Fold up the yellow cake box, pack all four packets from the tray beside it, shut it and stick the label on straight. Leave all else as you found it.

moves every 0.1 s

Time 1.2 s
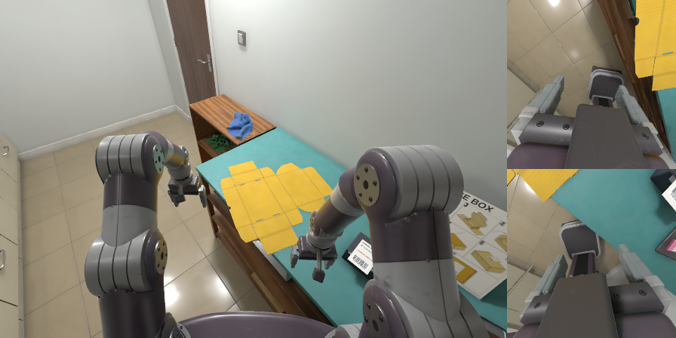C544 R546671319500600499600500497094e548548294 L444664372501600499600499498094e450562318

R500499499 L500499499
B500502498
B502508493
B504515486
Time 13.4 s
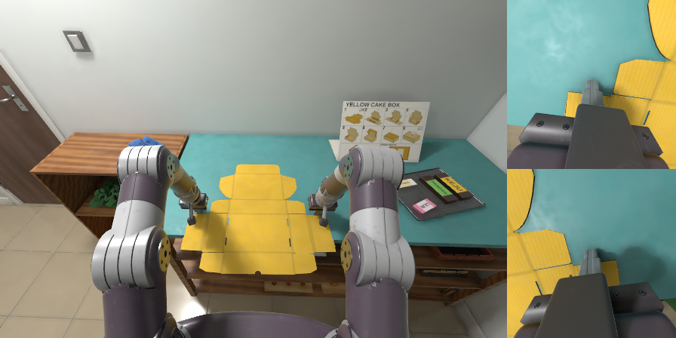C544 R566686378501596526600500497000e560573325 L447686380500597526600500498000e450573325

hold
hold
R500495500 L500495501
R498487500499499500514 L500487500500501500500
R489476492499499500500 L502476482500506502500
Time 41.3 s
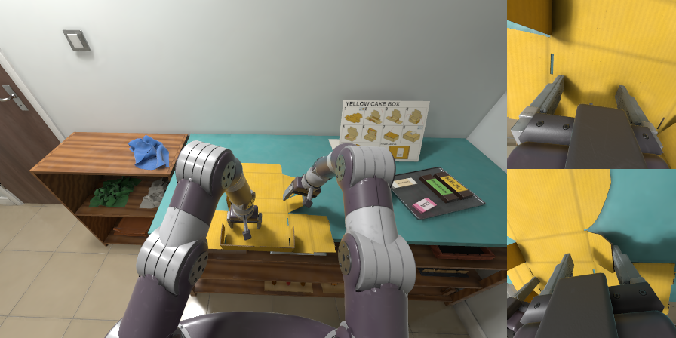C544 R542673385471594519595530496070e556572325 L494685362500598518600500497094e481567320

R481485500500500501485
R478490498
R476496495500500501484
R476500497
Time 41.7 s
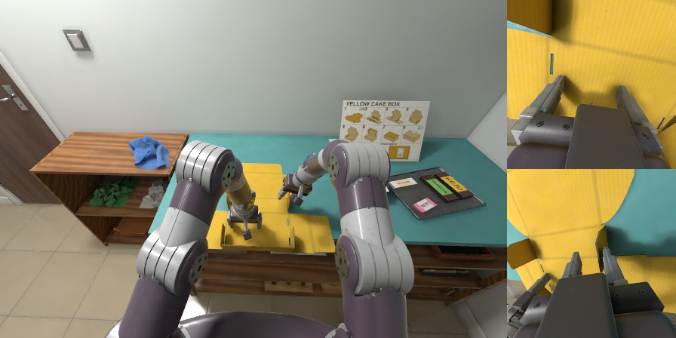C544 R532670384471594519595531496039e551568323 L495685362500598518600500497094e481567320

R477504499500500500500
R477509501499500497500
R476514501499500495500
R479519501500500493500
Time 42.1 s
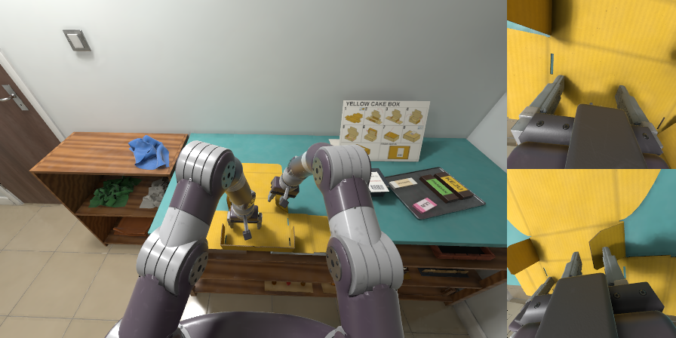C544 R523675384476595518597525496039e544571324 L495685362500598518600500497094e481567320

R483522501500500492500
R489519501500500493500
R494513501500500495500
R498508500500500496500
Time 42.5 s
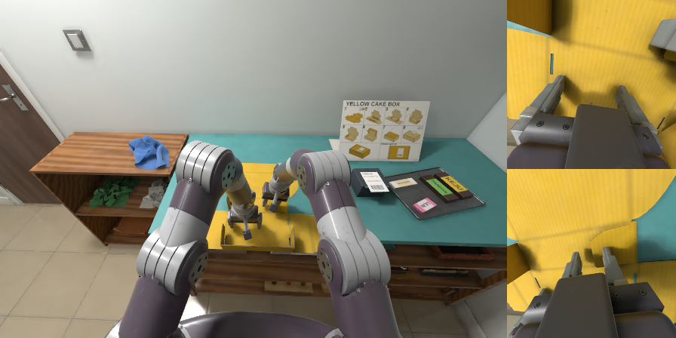C544 R519682385485597518599516496039e537576326 L495685362500598518600500497094e481567320

R499505499
R499503499500500499500
hold
R500503499500500500500
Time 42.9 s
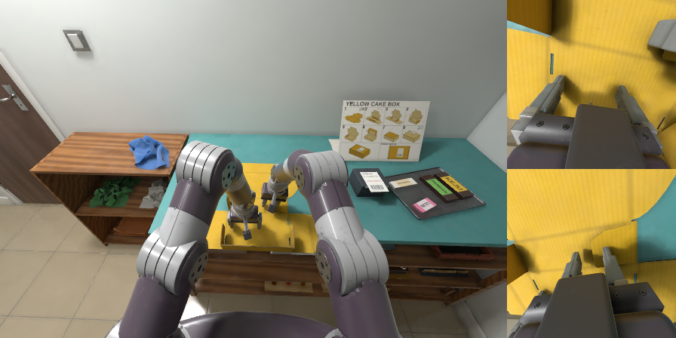C544 R519682385488598518599513496040e536577326 L495685362500598518600500497094e481567320

hold
hold
R501500520
R502496541499500501497
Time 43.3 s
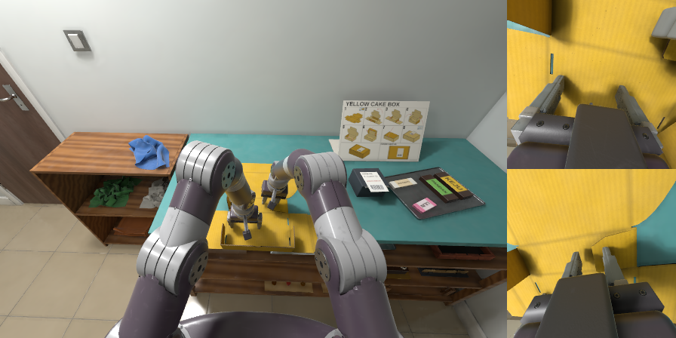C544 R519681390488598518599513496039e536578328 L495684363501598518600500497094e481567321

R507494549500500500500
R515489542501500497487
R530485523501500493500
R543482505501500491473
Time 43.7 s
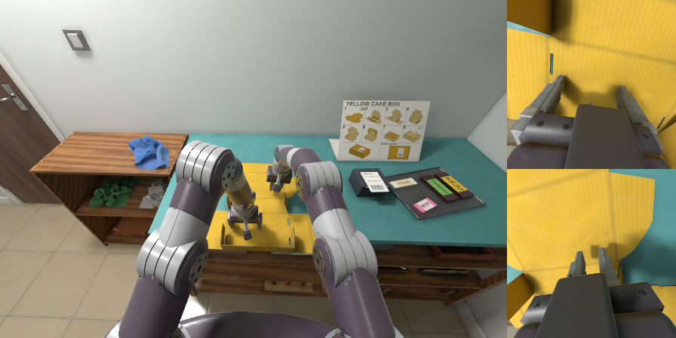C544 R528677404494598518600506496012e539590332 L495685362500598517600500497094e481567320

R543483493500500492500
R535488487500500495500
R520493486500500497500
R507496486
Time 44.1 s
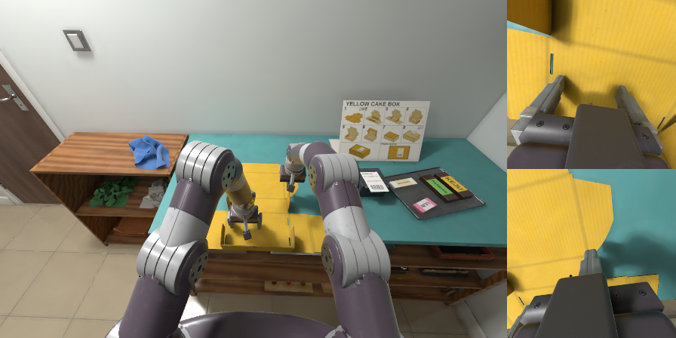C544 R540672399501598518600500496000e544581330 L495685362500598518600500497094e481567320

R500495487
R499490488
R499486486
R499486483
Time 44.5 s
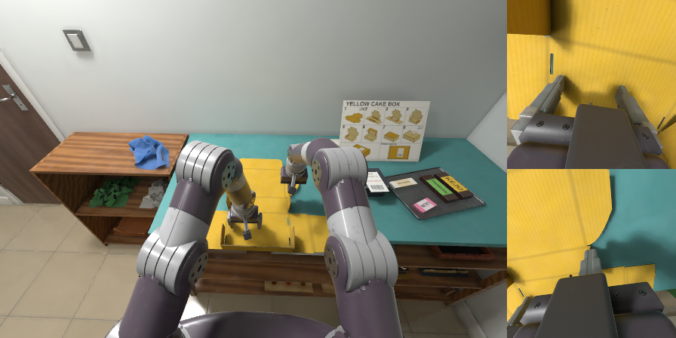C544 R540668393501598518600500496000e544574326 L495685362500598517600500497094e481567320

R499487478
R499488475
R499491472
R499496471
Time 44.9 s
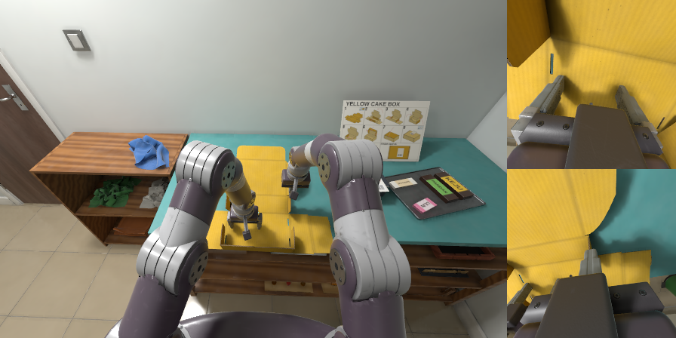C544 R539663383501598519600500496000e544564319 L495685362500598517600500496094e481567320

R498501470
R498505470
R499509471
R499512474
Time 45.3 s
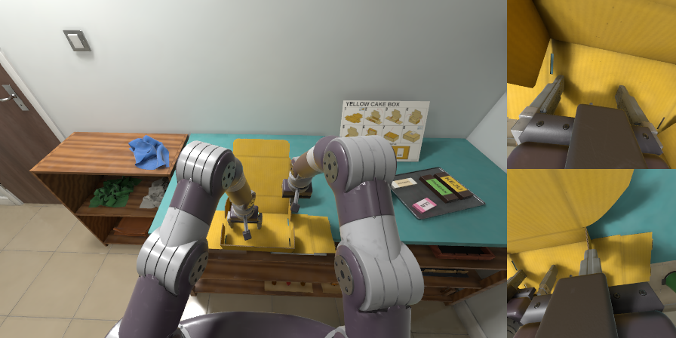C544 R539664372501598519600500496000e544558314 L495685362500598518600500496094e481567320

R499513479
R499514484
R500513488 L499510498499500499500
R500513492
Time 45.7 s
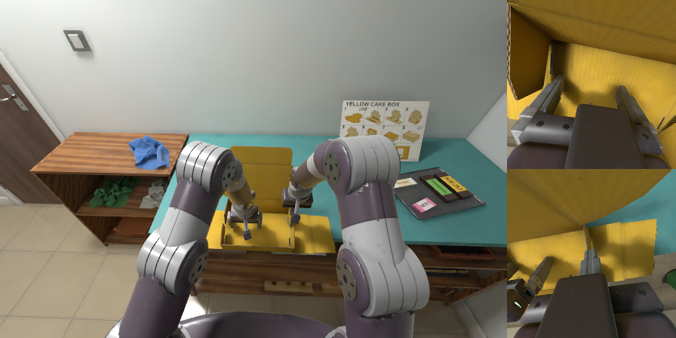C544 R539667365501598518600500496000e544557312 L495685363501598518600500496094e481567321

R500510497
hold
hold
L499501498
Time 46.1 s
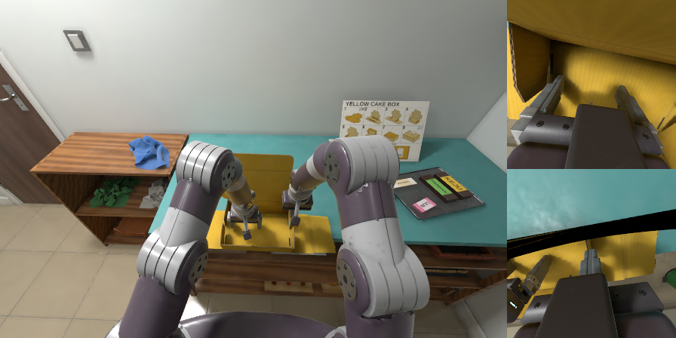C544 R538668364501598518600500496000e543557312 L495684362500598518600500496094e481567321

L498489498499500499485
R500504502 L495470496500500498500
L490454492501500497473
L479455489505501496500
